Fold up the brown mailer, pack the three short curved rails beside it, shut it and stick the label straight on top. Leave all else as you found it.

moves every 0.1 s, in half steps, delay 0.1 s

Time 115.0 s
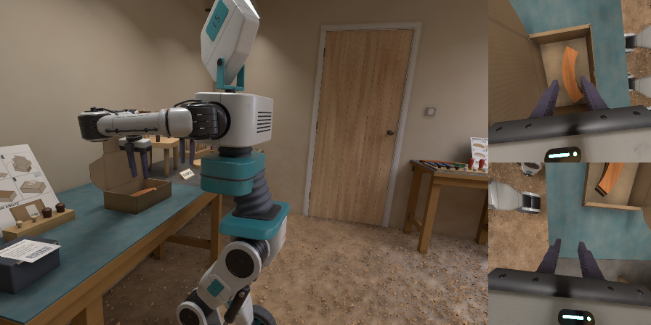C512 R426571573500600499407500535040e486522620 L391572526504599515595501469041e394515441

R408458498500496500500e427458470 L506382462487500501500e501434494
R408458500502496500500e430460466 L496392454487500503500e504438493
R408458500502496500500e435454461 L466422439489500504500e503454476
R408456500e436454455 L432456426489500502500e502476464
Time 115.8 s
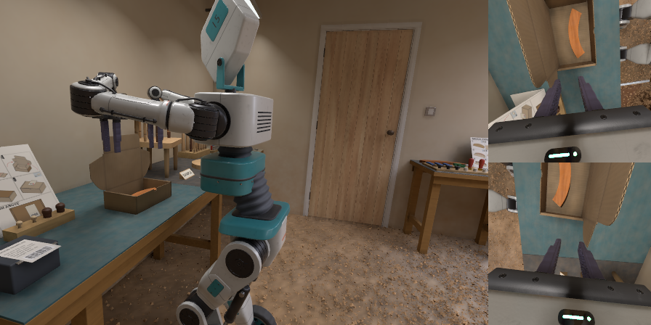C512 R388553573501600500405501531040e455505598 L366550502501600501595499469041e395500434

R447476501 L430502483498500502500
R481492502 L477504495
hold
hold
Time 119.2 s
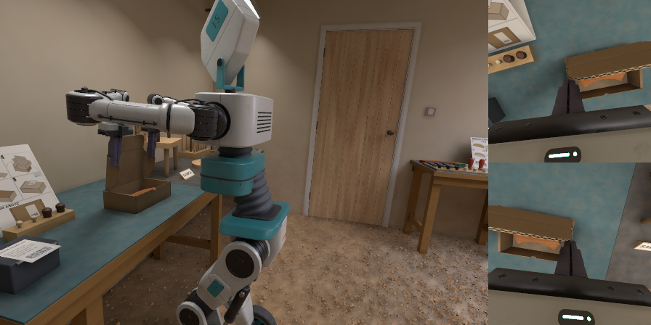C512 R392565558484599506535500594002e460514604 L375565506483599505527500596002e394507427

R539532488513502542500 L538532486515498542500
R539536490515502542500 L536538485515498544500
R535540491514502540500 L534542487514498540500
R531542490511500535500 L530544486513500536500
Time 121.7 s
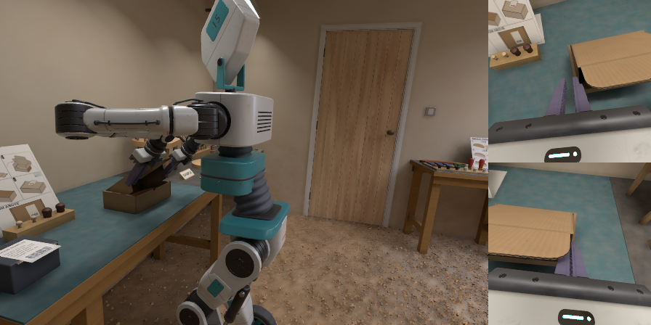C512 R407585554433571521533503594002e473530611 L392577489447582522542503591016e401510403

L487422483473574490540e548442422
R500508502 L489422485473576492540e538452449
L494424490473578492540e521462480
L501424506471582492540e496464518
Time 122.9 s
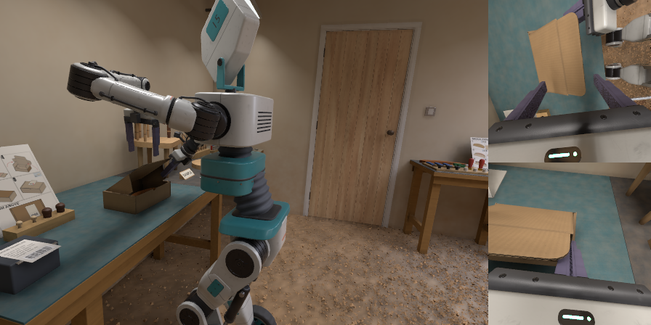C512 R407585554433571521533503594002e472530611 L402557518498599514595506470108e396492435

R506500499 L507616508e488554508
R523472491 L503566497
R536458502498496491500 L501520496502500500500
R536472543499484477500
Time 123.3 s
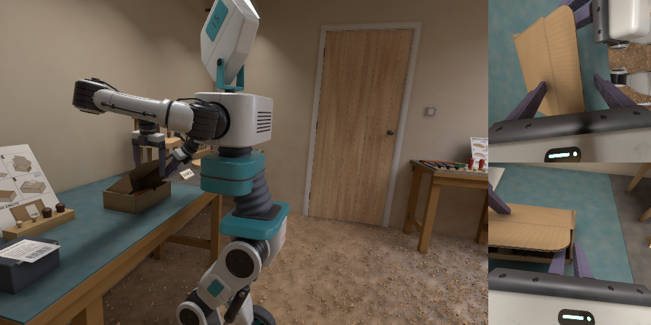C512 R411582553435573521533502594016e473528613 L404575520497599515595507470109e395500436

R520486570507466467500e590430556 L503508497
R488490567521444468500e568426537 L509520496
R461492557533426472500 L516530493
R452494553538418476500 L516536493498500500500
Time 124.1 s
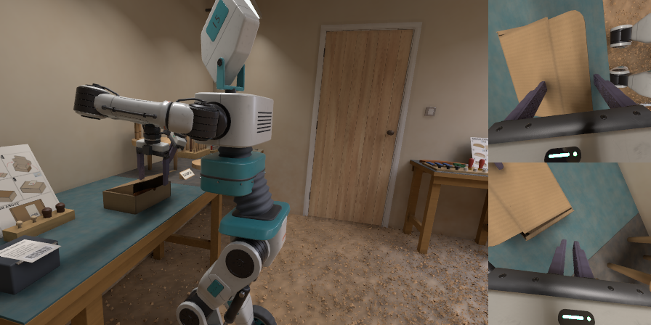C512 R399578577459591507438467571016e483509619 L408585519495599511595508470109e394504442

R428514519540408476540e426484462 L505534497487498501500
R427516509531408480540e429492458 L502526498492500500500
R430518503518412481540e441506461 L502520498
R436520494512412482540e438514454 L500512500
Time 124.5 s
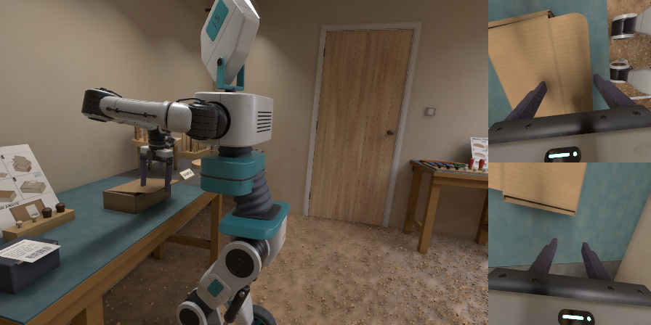C512 R383581580471596505405471506056e467508610 L409592519493600502595508470109e395506447

R437522478512408482540e428514437 L500506500
R445524461512404480540
R459522444512400480529
R470520430512402482500
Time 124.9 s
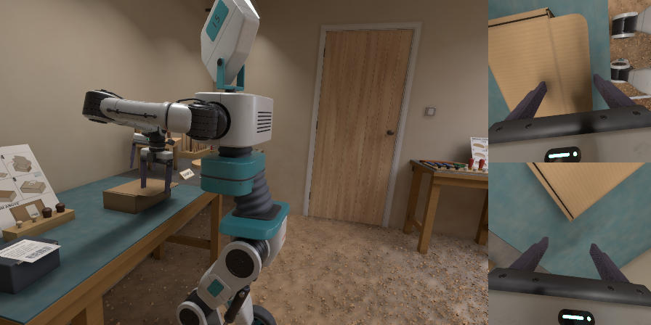C512 R371585574486599497422487439096e450512592 L409593519493600502595508470108e395506447

R476520421512408482500
R481532416511430486500
R487554409505466495500
R494556425
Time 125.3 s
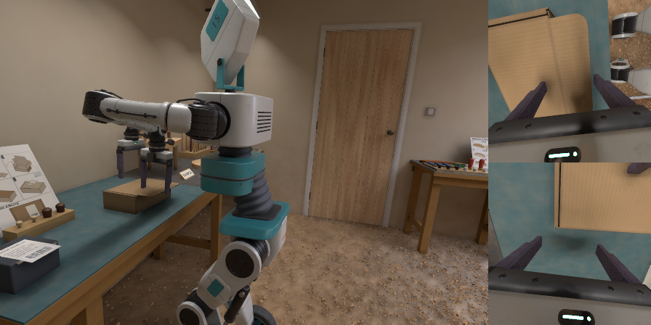C512 R366592555499600500469500405124e439518568 L409593519493600502595507470108e395506447

R498528463
R497506493
hold
R500500500
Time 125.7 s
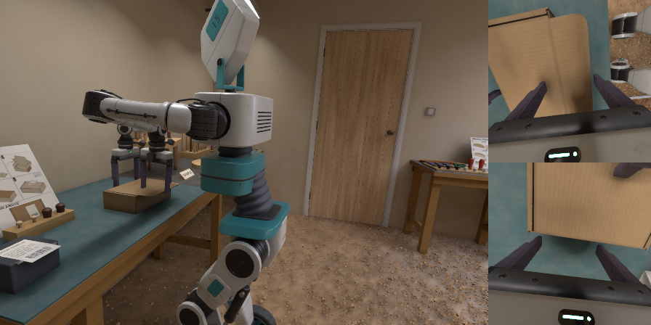C512 R366597548499600500470500405124e439520565 L409593519493600502595507470108e395506447

hold
hold
R506500499e503490513 L498502502
R513500497 L495502503
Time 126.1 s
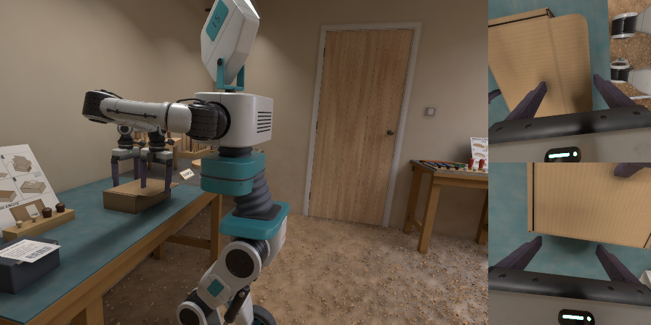C512 R366597547499600500470500405124e439519567 L409593519493600502595507470108e395506447

R513500499 L489502506
R508500500 L484502507
R504500499 L487504505501500504500
L491506502502500511500
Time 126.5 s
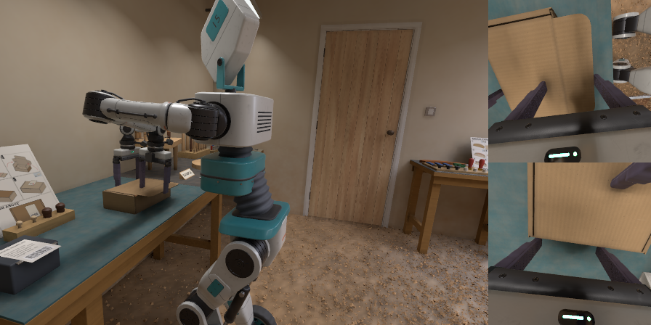C512 R368597547498600500470500405124e440518570 L407593520493600502595507470109e395506447

L489512502506500522500
L487516503511500533500e503488513
L483518502512500537500e506488522
L478514506512500539500
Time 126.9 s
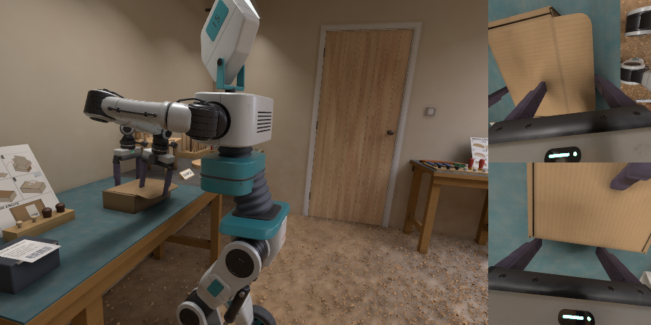C512 R368597548498600501469500405124e440518570 L406595520474596508592527471109e395504450

L476510507511500535500
R505502495500498498500 L474502509510500529500
R503502495 L469494510508498520500
R503502495 L463486512
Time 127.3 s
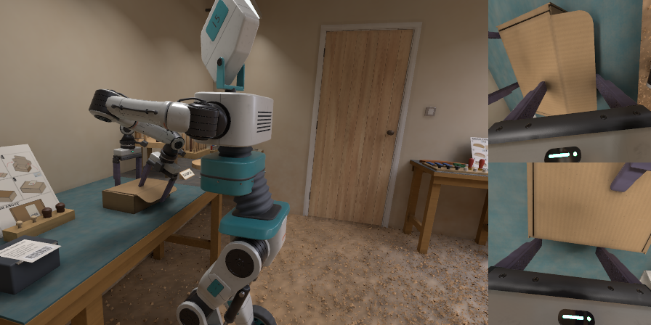C512 R367597548497600501468500405124e440518570 L403597521454587515583549473110e396505455

R506504493 L458474513500498502500
L454466513497498493500
L456458513495498485500
L459460511493496476500
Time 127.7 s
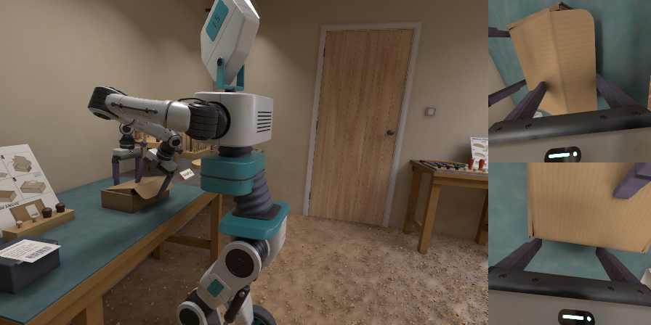C512 R366597549496600502468500405124e440518569 L398592522458590513585544472111e396501451

L454482513489496465497
R508502492 L452504514486498460500
R502500500 L470522508488498461500
R495492515 L492532500490498463500
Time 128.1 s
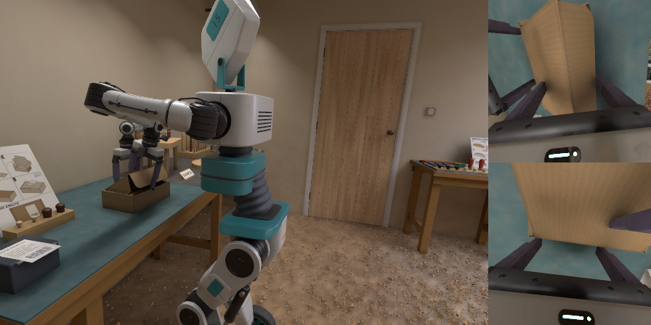C512 R367597548498600501468500405124e439518568 L389587525480598505593520470110e395503450

R496464546 L511526494491500467500
R505438571500500500460 L518522492492500470500
R534438579498508500460 L518516494491498474500
R563450579498518500460e555460614 L513514495491498476500e504518517
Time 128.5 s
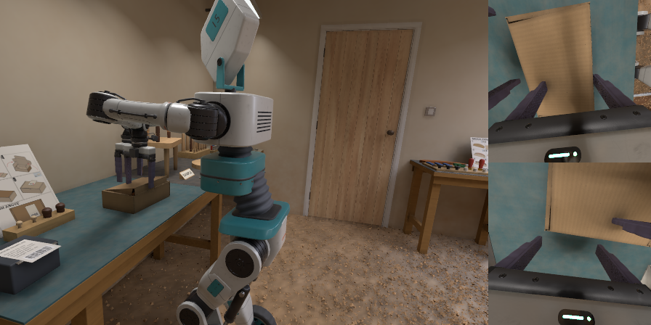C512 R368587560498600501468500405124e443513580 L391591525501600500595499470107e395508452

R582458585500524500500 L511512496494500482500
R595460588500526500500
R604464586498526500500 L509496496500500502500
R613470584498528498500e609480591 L509472496503500513460
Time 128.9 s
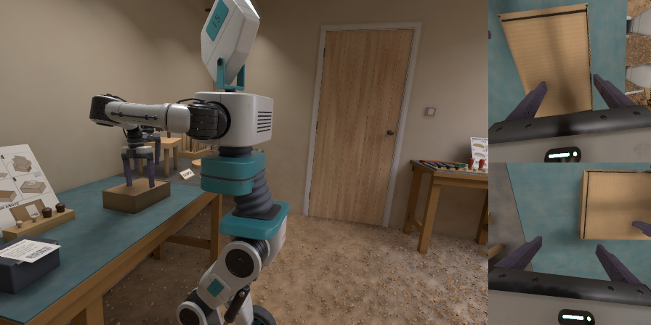C512 R389577581496600501450499414112e463506606 L392591524507600497595493470107e395508453

R618474581498528498460e611478575 L502434498505500515460
R618476577500528498460 L500404500503500507460
R618478577500528500460 L500422500
R618480579498526500460 L500466500
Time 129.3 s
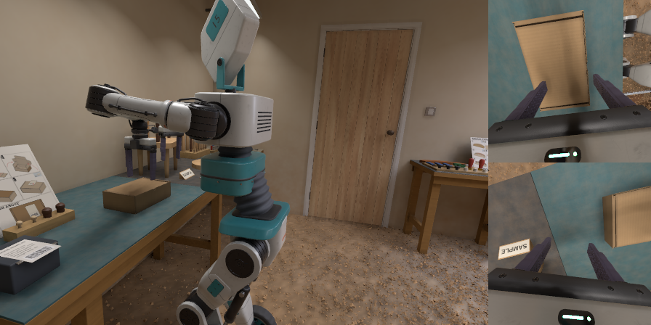C512 R412572597496600502435498424067e490503621 L392576524500600500595500470103e396499449

R586486558498520498479 L500494500500500500460
R538494525 L500502500500500500466
L498502500
hold
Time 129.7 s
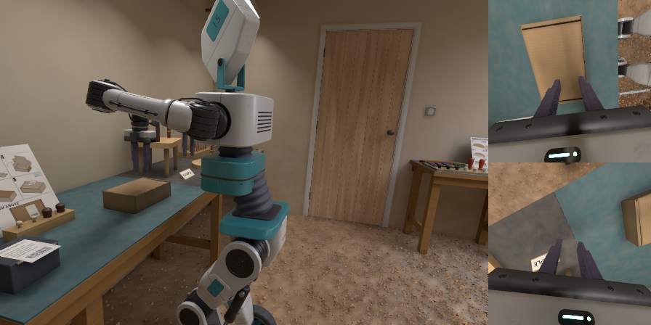C512 R426569606496600501426498432036e502505625 L392574524500600500595500470037e396499449

hold
hold
hold
hold
L504504501502500498500e500496498
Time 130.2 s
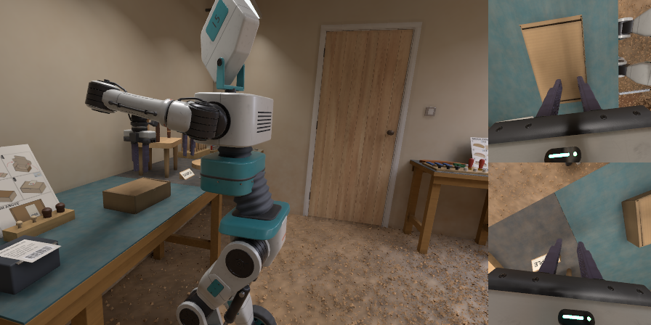C512 R427569607497600501426498432036e502504624 L392574524500600500595500470037e396499449

L509508506506496493500e498502489
L514514509513490486500e494512480
L524520513521484478500e491522467
L529520519526478473500e490534453
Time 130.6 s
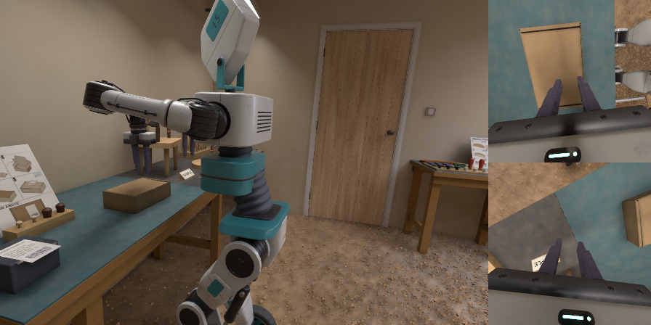C512 R427569607497600501426498432036e502504625 L396577526510599510597493477037e395501445

L530516523532472468500e490544441
L527510526537466463500e494546433
Re500496500 L521500527540458458500e501546422
L509490524543450454500e505550411
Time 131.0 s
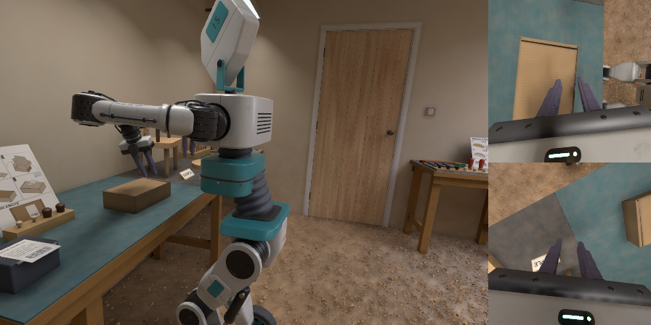C512 R427569607497600501426498432036e502505624 L402579532529586541595469498037e394511430

L490480518543442454500e515554405
L468478507541434452500e523554403
L442472492539428451500e535548397
L420474470537424453500e542540399
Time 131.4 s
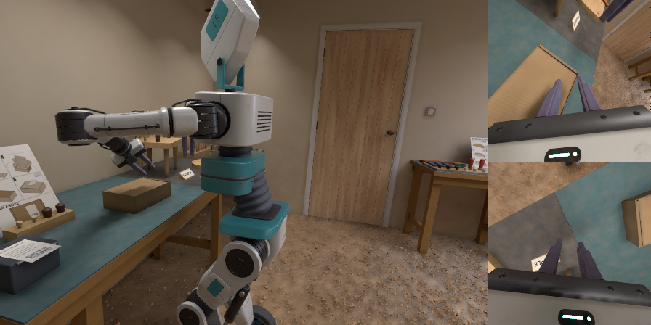C512 R426569607497600501426498432036e502504624 L395574533524556579571434525037e399522409

L401478448534420456500
L390490423529418459500
L385500399525420462500
L387512377522420466500
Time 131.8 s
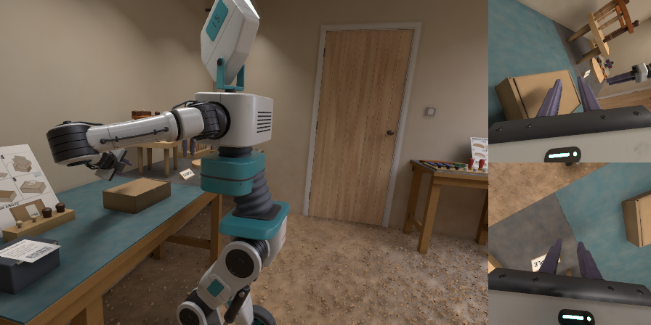C512 R426569606497600501426498432036e502504624 L368572512477533591518409538037e412527388

L397520363517422471500
L413524354511428476500e560486439
L430526352509434479500
L447528358504442482500
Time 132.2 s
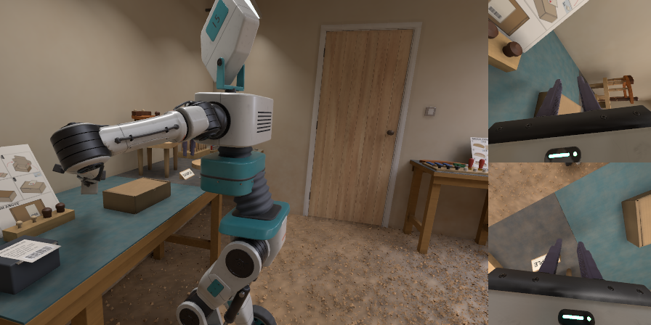C512 R427569606497600501426498432036e502504624 L350578479438534571482406529037e426524374

L462522373503450486500
L476518394500458490500
L485512417499470494500
L492510443499480496500
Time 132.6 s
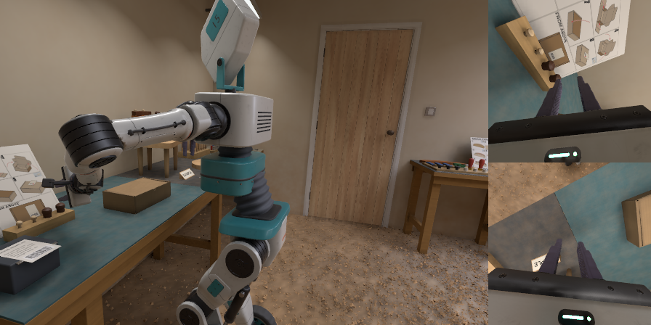C512 R427569607497600501426498432036e502504624 L346581459424538553469408522037e434520368

L498506473500490498500
L499502494500496500500
hold
hold
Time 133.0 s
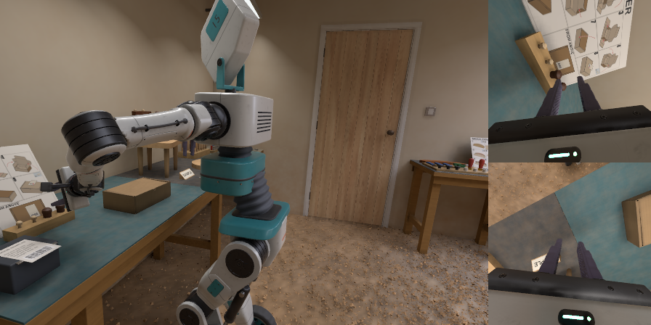C512 R427569607497600501426498432036e502504624 L346582455422539549467408521037e435519367

hold
B498500503
B490500513
B478499530
R501496496 L503496495 B466499546
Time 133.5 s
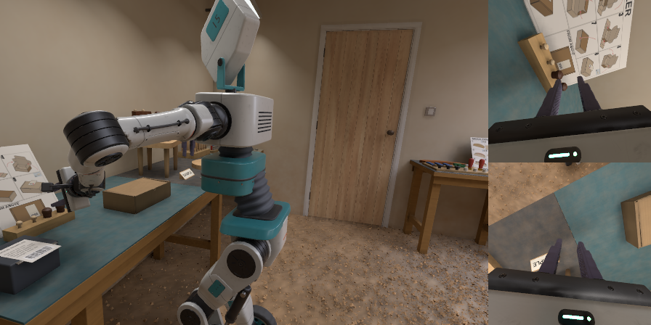C512 R426570604497600501428498430036e500504623 L349582450421539546466408520037e444519363

B458498557
B453497563
R500500500 L502500500 B453497564
B457498559
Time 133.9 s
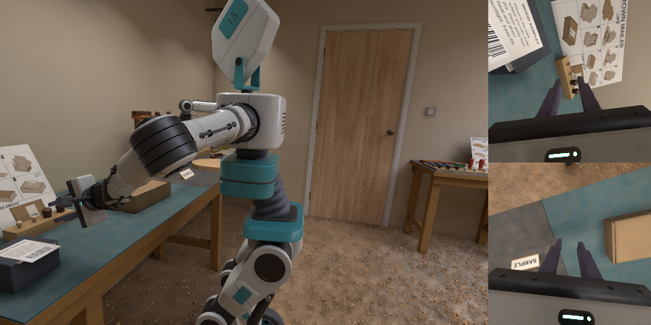C512 R425569582497600501442498418036e493504614 L377581417413539531463408513037e489519348

B464498549
B475499535
R499502504 L497500503 B488500518
hold
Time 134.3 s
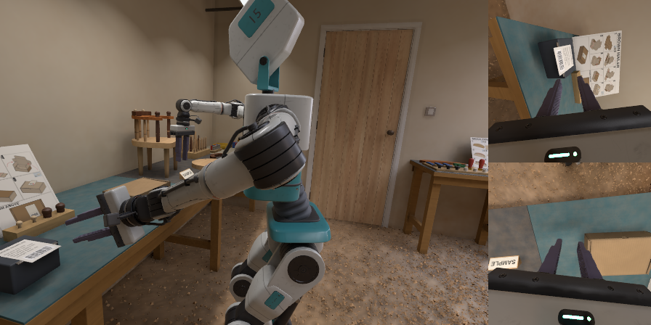C512 R427569566496600500454498411036e490504608 L402581396410539520462408508037e516519344

R498504502 L493502503
hold
hold
hold
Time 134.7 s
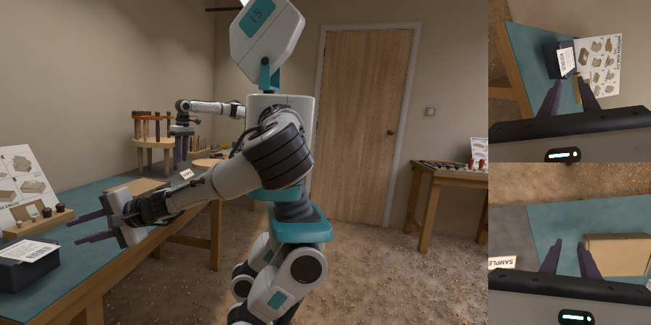C512 R426569566496600500454498411036e491504608 L401581397410539519462408508037e515519344

hold
L496510491502498511500
L491520484503498523500
L491526484507498526500
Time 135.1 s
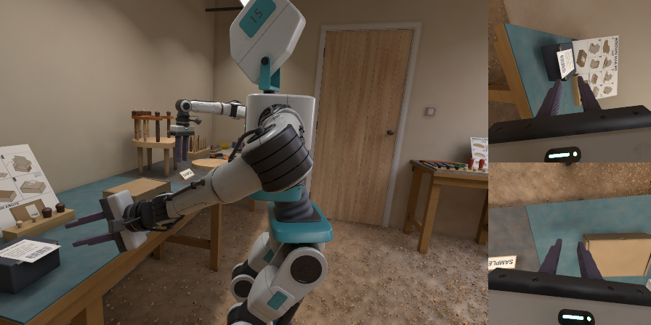C512 R426569566496600500454498411036e491504608 L400584394406528519472404506037e514522344

L491526484508498528500
L486534479507498532500
L476538478505500532500
L455528492504500519500
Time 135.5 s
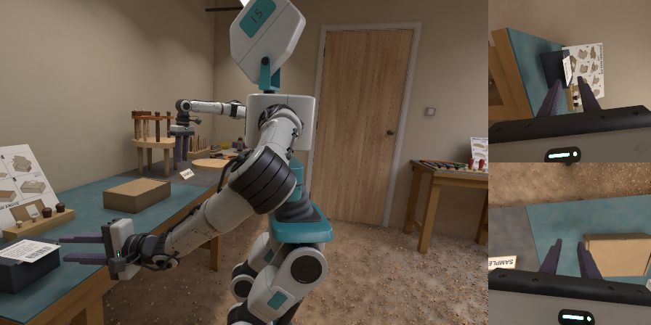C512 R426569566496600500454498411036e491504608 L397591390402507519493400502037e507533348

L440514503
L443504508
L460502506498500498464
L481500502
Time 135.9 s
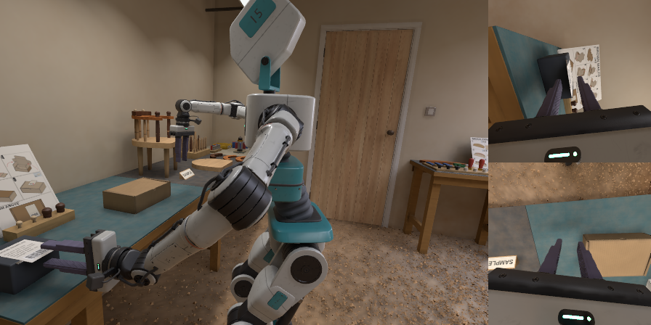C512 R426569566496600500454498411036e491504608 L385593391402505519495400501037e500539352

hold
hold
L500500500
hold
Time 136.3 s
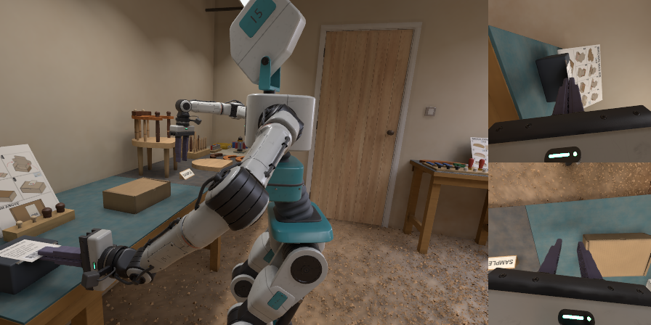C512 R426569566496600500454498411036e491504608 L385592391402505519495400501000e500539352

hold
hold
R458504479500496500500 L506498499
R413510457500492500500 L515490497
R398512449502490498500 L528478494
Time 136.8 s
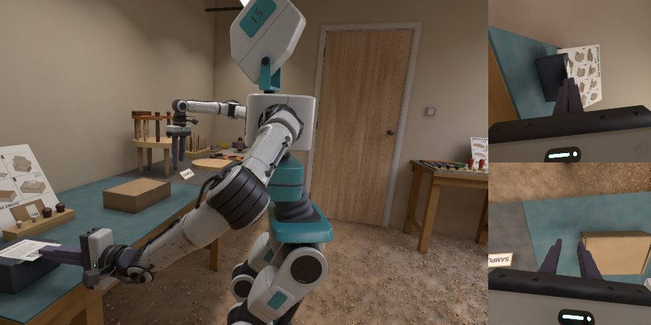C512 R417570561497600500456498410036e482504603 L386592391402506519495400501000e502538351

R400510450502490500500 L534460495
R400510450502490502500e424500418 L541442509
R400510450502490502500e430500409 L543436530
R404508453502490502500e434506400 L528456559
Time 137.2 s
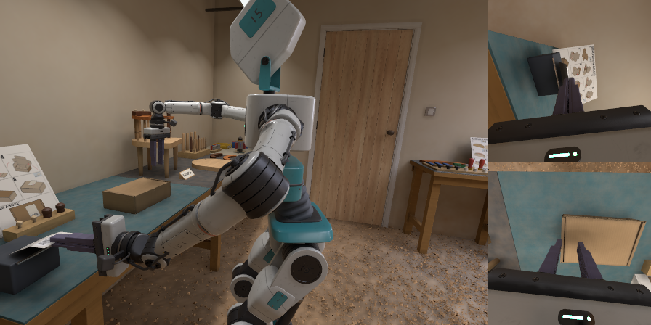C512 R395573550498600501463500407036e464504583 L395580393402506519494400501000e509529347

R409508458502490502500e443510394 L512484587
R437508470 L505496601
R474502488502498502500 L503498607500502500500e453538527
L506498612498504498500e448538532
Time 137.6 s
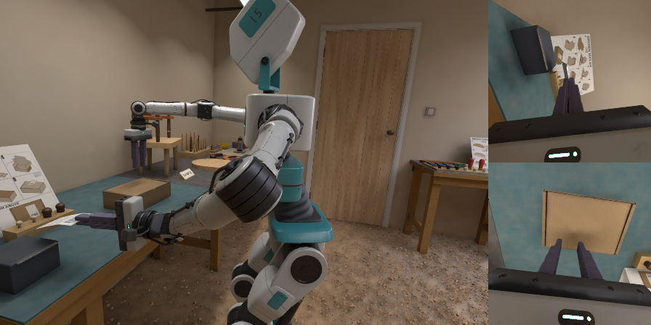C512 R382574543498600501468500405036e455506566 L397578415402506519494400501000e502536350

R500500502 L504496613499504496500e449540536
L504498611499504494500e447542544
L504498611499504494500e444542551
L504498611499504494500e444542559
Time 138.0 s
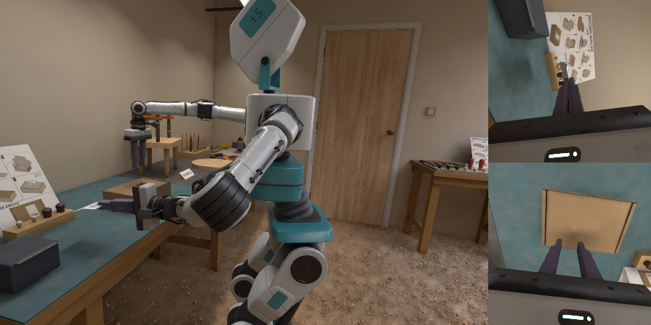C512 R382574543497600501468500405036e455506567 L398577443403511522490401502000e490545360

L504496611499504496500e445542566
L506498612497504495500e445538572
L506500612497504493500e448534579
L504498611499504494500e451530585
